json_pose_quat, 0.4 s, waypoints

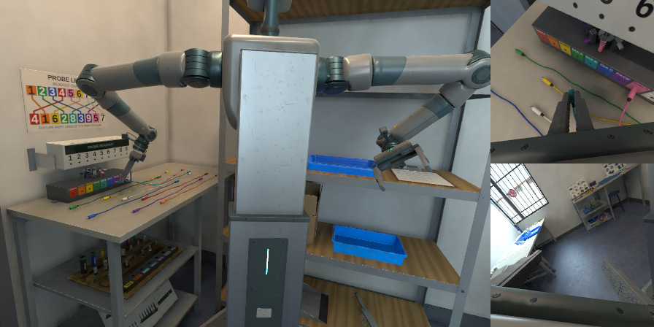R -118 -427 1048, -89 31 -33, 45 66 -60, 128. L 388 639 875, -15 46 -88, 95 31 -1, 10. Base. Camera -889 128 1235, 98 -7 -20, -6 -100 4
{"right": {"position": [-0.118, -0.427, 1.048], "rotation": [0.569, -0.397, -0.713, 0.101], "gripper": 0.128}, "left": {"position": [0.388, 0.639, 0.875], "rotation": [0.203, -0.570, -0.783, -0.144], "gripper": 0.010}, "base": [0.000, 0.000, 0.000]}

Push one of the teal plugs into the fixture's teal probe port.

{"right": {"position": [-0.118, -0.428, 1.048]}, "left": {"position": [0.392, 0.678, 0.869], "rotation": [0.158, -0.735, -0.632, -0.188], "gripper": 0.000}}
